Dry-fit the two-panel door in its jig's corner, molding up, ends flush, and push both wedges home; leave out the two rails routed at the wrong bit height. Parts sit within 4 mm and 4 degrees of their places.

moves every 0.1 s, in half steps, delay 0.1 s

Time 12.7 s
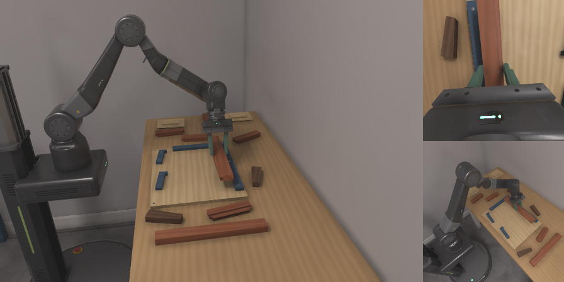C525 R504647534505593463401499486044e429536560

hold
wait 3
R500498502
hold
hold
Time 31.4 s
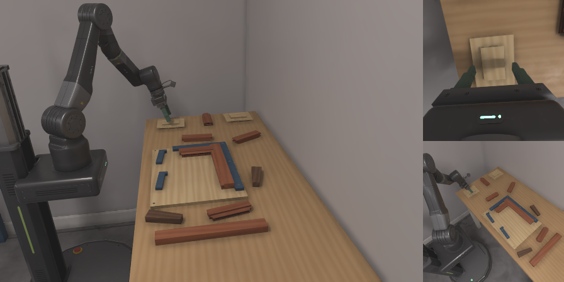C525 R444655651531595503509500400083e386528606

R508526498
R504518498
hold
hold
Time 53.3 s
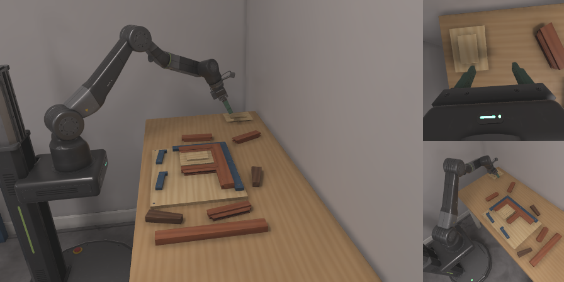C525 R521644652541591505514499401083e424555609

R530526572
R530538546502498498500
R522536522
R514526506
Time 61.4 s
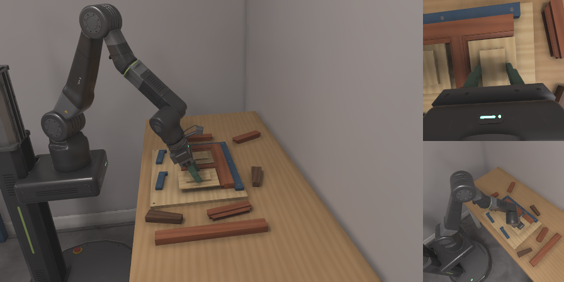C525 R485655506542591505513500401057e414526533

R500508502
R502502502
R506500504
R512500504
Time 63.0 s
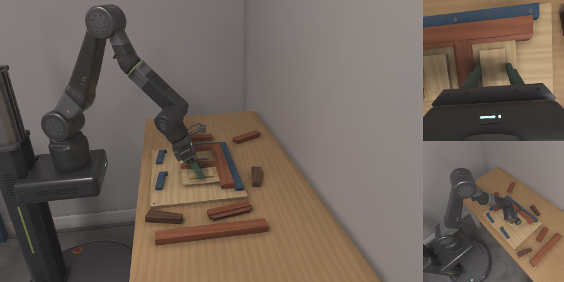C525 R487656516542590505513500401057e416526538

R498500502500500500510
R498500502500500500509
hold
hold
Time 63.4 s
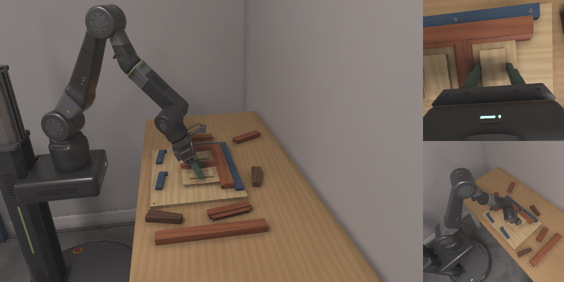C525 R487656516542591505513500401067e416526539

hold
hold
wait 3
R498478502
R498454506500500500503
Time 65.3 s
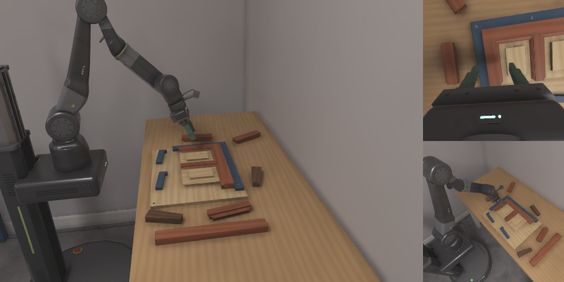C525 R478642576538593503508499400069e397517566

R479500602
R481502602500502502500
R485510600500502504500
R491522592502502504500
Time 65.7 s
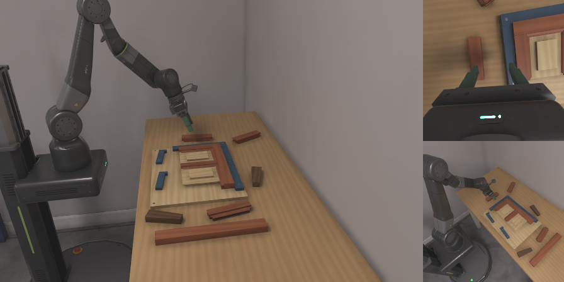C525 R474643595536593501507499400069e397519576

R500540564
R510550532
R512542512
R508528502
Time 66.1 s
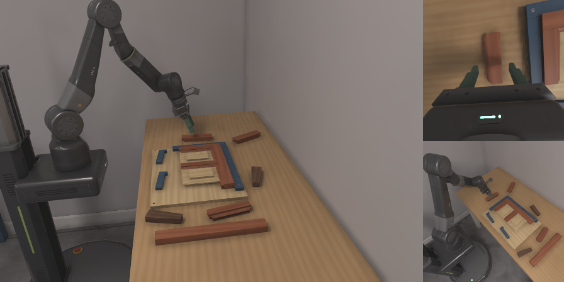C525 R476652605535594502506500400069e403525584

R504512498
R500502496500502500500
hold
R498498498
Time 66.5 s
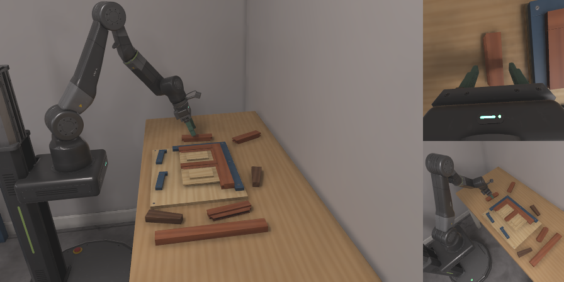C525 R477654605535594501505500400069e405526585

hold
hold
R500498498
R500498496
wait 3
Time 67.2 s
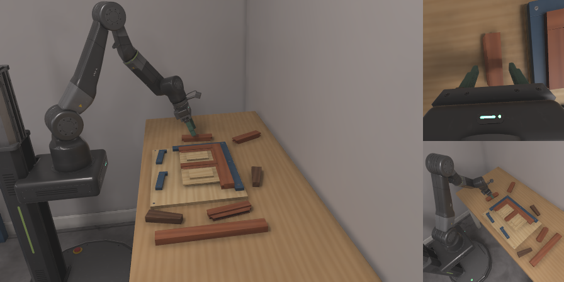C525 R477654604535594501505500400069e405526585

R504510498
R508522498
R510528500
R508528500
R506520500
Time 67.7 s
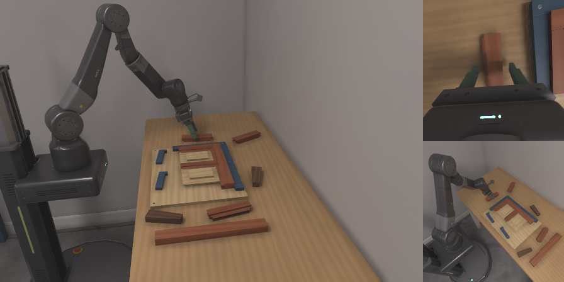C525 R479659605535594501505500400069e410529587

R504512498
hold
hold
R498498498502498500461
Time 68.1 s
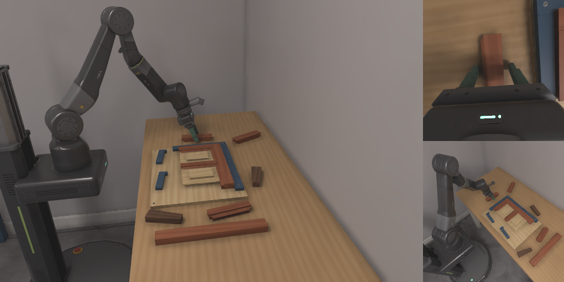C525 R480662605535594501505500400069e411531587

hold
R498500498500500500500
hold
hold
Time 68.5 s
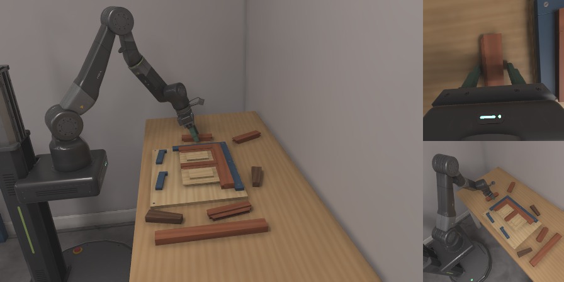C525 R480662604535594502506500400044e411531587

hold
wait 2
R498474500
R498448496
R500426474
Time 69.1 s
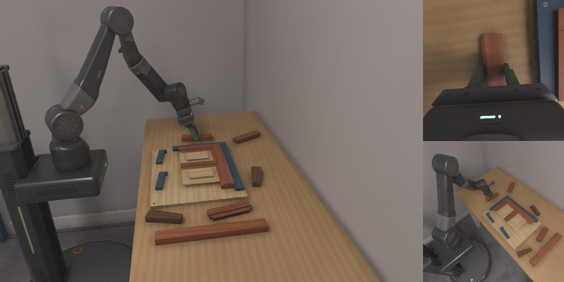C525 R480658605535594502506500400044e408528585

R504420448
R505442418
R507472398500498500500
R507492388
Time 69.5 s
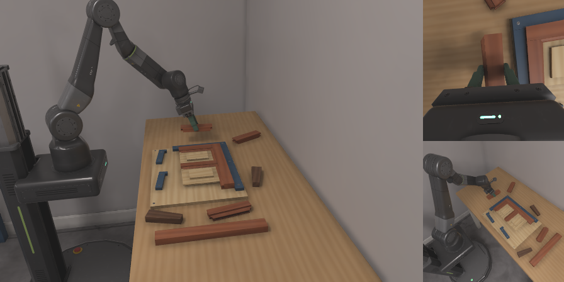C525 R481645591534594503506500400044e402521573

R507496386498498500500
R507498386498498500500
R507498388500498500500
R507500388500498500500
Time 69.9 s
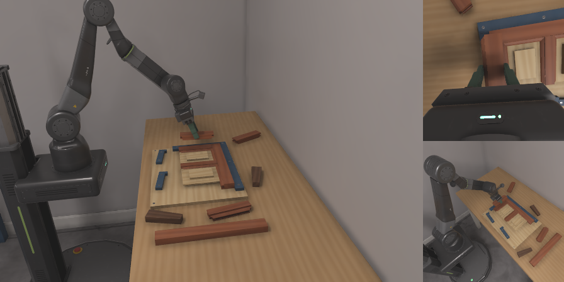C525 R482645567534594503508500400044e403519562

R507498388498496500500
R507498388
R507498388498498500500
R507498388
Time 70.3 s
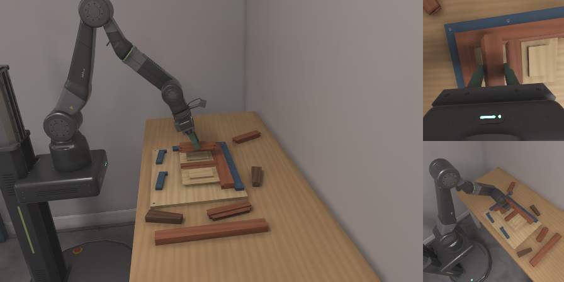C525 R484644542534594504510500401044e405519552

R507500388500498500500
R507500388
R507498388498498500500
R505498390498496500500
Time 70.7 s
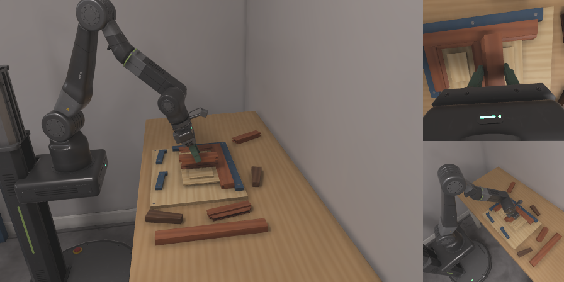C525 R485645517534594505512501401044e408522540

R505502394
R505512408
R504520430
R502526462
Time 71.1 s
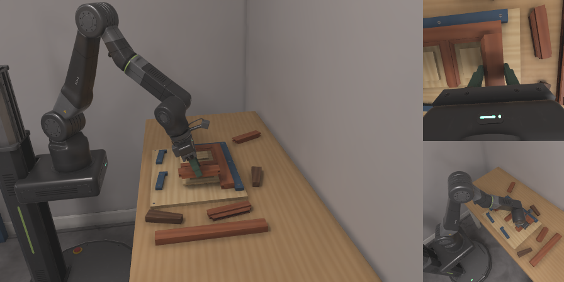C525 R487647496534594505513500401044e413526529

R500524486500498498500
R498514500
hold
hold
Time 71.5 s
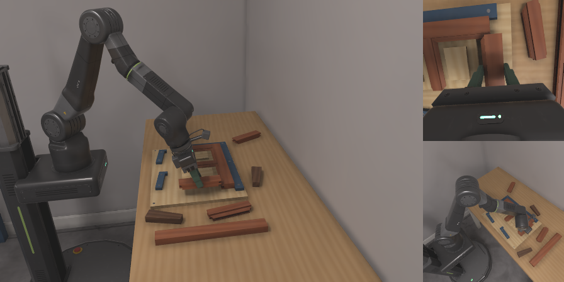C525 R487651492534594505514500401044e415528527

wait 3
R496498504
hold
hold
R498498502
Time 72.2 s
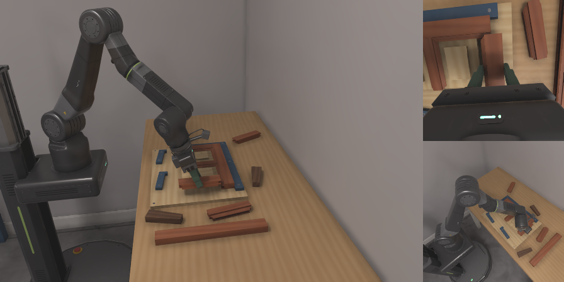C525 R487651493534594505514500401044e415528527

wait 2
R498504502498502500500
R498514502
R498524504
R498530502
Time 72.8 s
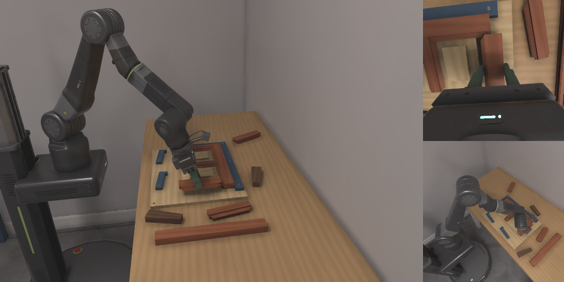C525 R487654493534594504513500401044e417529527

R498524502
R498516502
R500508502
R502502502
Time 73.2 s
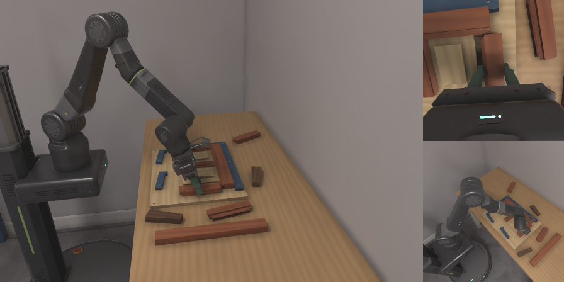C525 R487659493534594504513500401044e419531526

R508500502
R514500504
R514500504
R510500504
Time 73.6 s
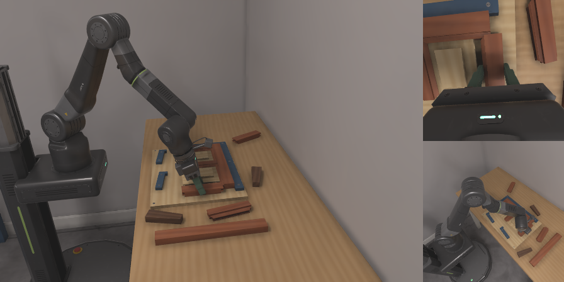C525 R490659493534594504513500401044e421532526

R506500502
hold
hold
R500500502500500500510
R500500502500500500505
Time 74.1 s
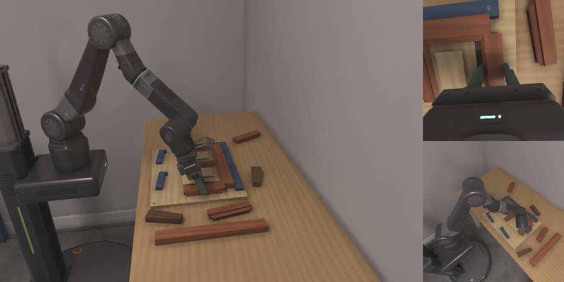C525 R490659493534594505514500401044e421533526

hold
hold
R500494502
R498482502
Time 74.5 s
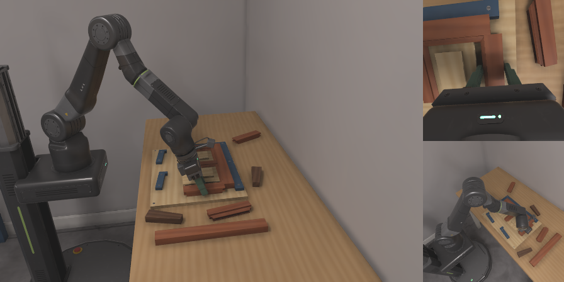C525 R491658493534594505514500401049e421533526

R496480506
R494488516
R496496522
R494498524
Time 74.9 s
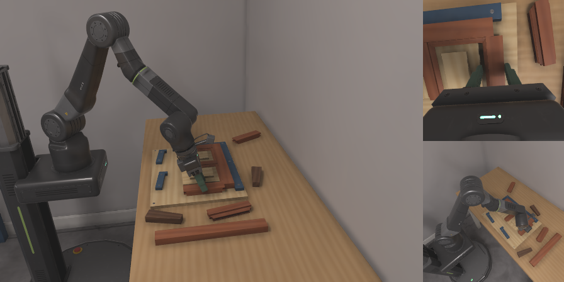C525 R490656497534594504513500401049e420531528

R494498522
R496498516
R498498510
hold
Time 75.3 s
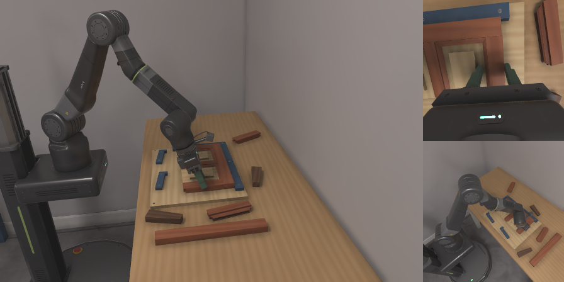C525 R490656499534594504514500401049e419530530

hold
hold
R498494498
R498488498
R498470498
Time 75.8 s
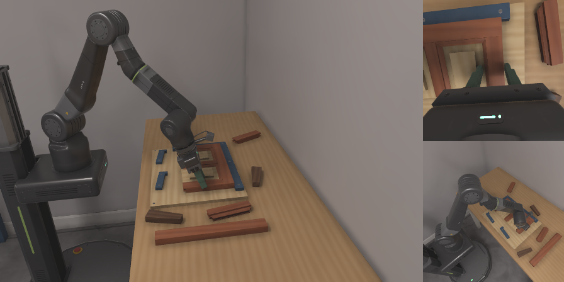C525 R490655499534594505514500401049e419530530

R496452494500500500520
R492436470
R490432442500500498500
R485454414
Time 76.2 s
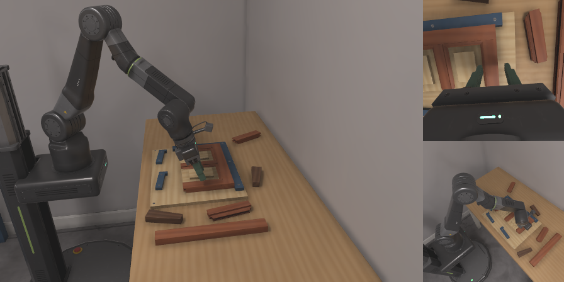C525 R489643492535594505513500401049e412525529

R483480398
R481496390500500498500
R481498390
R481498390
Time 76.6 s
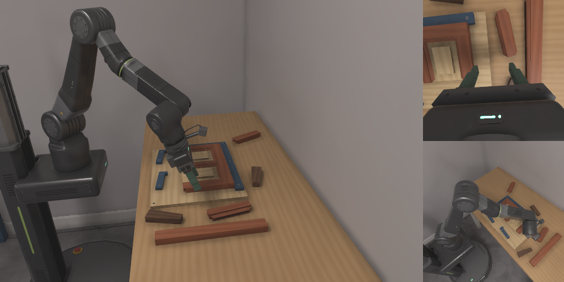C525 R485641469536593505514500401069e411529517

R483500392500500498500
R487510394
R491524404
R506542436498500498500
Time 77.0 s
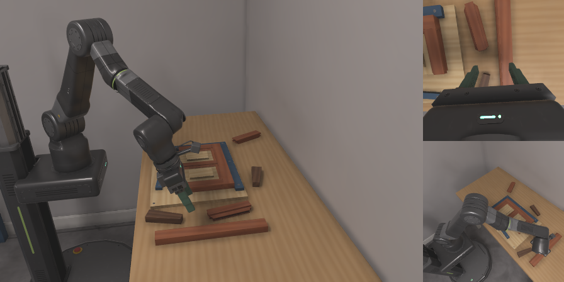C525 R482643446536593505514500401069e413536504

R516552470
R516546494
R510530500
R504514502
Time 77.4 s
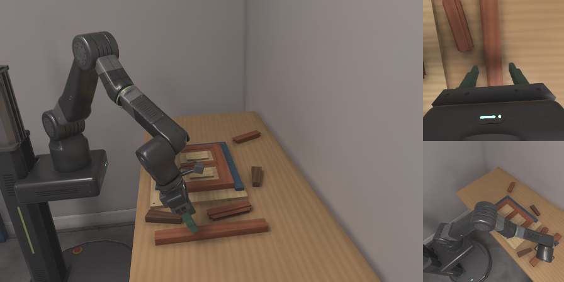C525 R485654442537593505514500401069e417543499

hold
hold
hold
R502508504
R506518504
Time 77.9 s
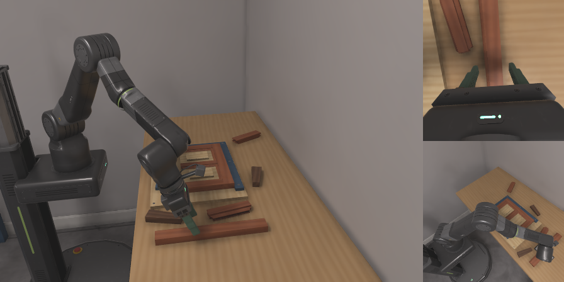C525 R486654442537593505514499401069e418544498

R508522504
R506520504502500500500
R504514504
R502508502
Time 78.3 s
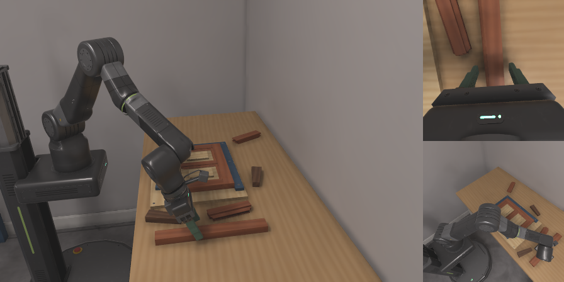C525 R488659442537593505514500401069e421547497

hold
hold
R498498500500500500461
hold
hold
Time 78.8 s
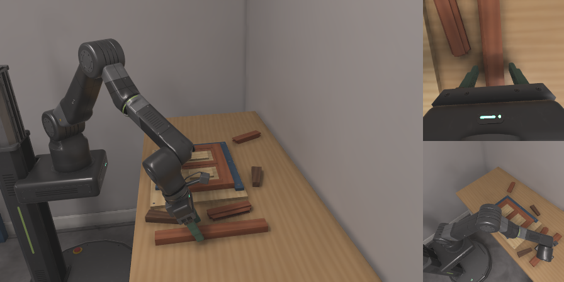C525 R488660442537593506514500401055e421547497

R498498502
hold
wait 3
R498474502
R496448506498502498500
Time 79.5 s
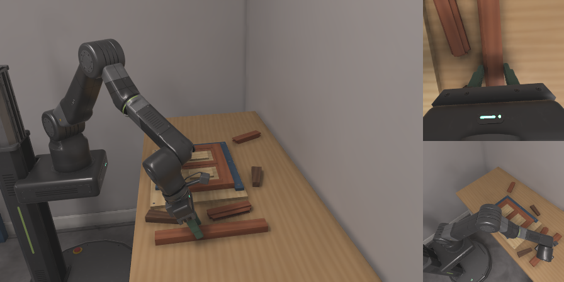C525 R488658442537593506514501401044e420547497

R492424524498512498500
R486418546500522500500
R478440570500532500500
R473470586500536500500
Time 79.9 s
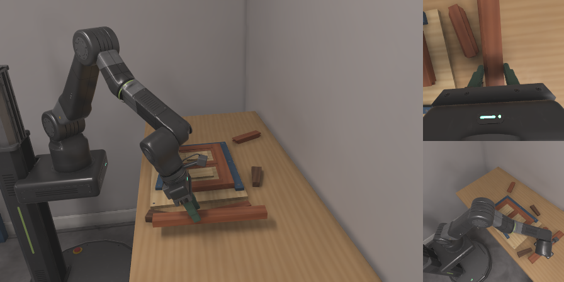C525 R486644449537593500502500400044e413534509

R473490590500538500500
R475496586500538500500
R475498582502538500500
R475496580502538498500
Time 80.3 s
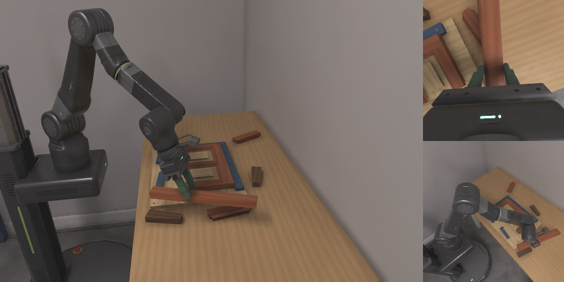C525 R481643468536593489473500404044e409525523

R474498578500538498500
R474498578500538500500
R474498578502538500500
R474498576502540498500
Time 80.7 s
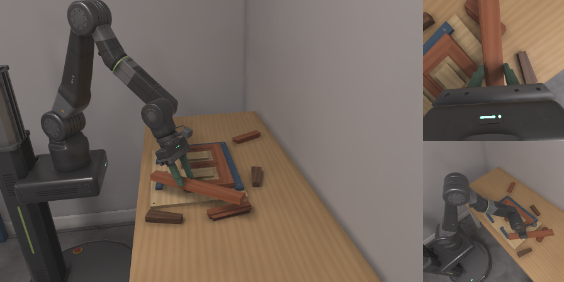C525 R475643487531593479444500417044e405521534

R474498576500540498500
R472498576500540500500
R472498578500540500500
R473498580502538500500
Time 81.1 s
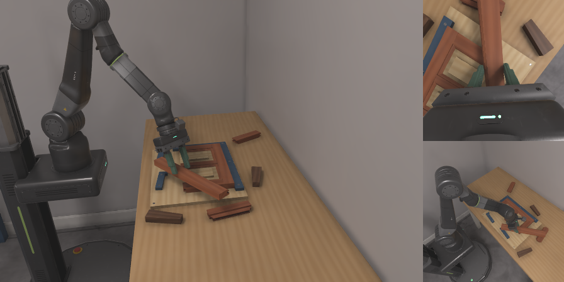C525 R470642504523593470422500438044e402518544

R473498582502538500500
R473498584500540498500
R471500588500540498500
R471500590502538500500
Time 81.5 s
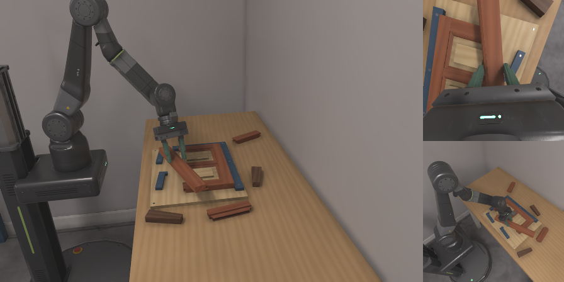C525 R465642522514593465407501464044e400517553

R471506584502534500500
R474512570500528500500
R484518544500518500500
R492522520502512500500
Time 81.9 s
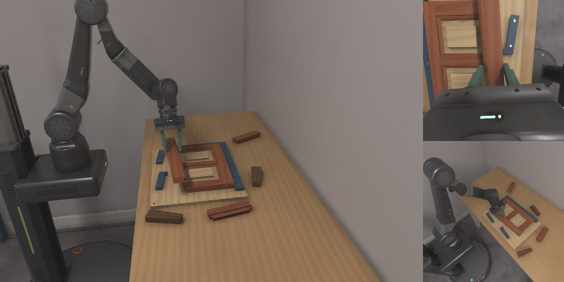C525 R460644537507593463402501482044e401518560

R496514506
hold
R498498500
hold
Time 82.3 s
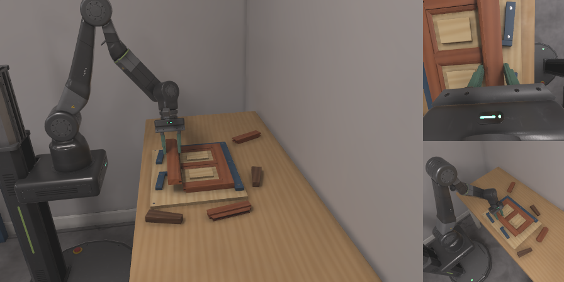C525 R460647538506593464401501486044e402519561

hold
R500498498498502500500
R500502498
R500510498
R500514498
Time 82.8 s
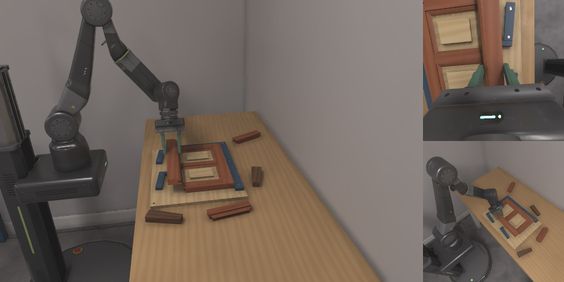C525 R460648538505593463401500487044e404519561

R500514498
R498516500
R498526500
R500528500
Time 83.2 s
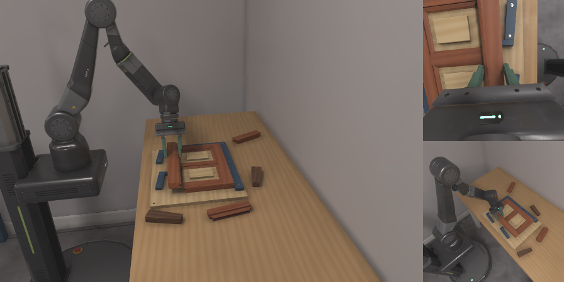C525 R460652538505593463401500487044e408522562

R498522498
R498512500
R498504502
R498500504
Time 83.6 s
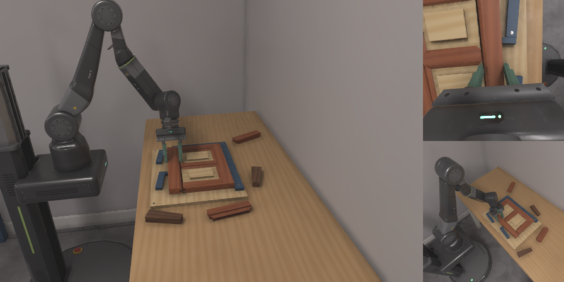C525 R460657538505593463401500487044e411523563

R496498506
hold
hold
R498498502500500500510
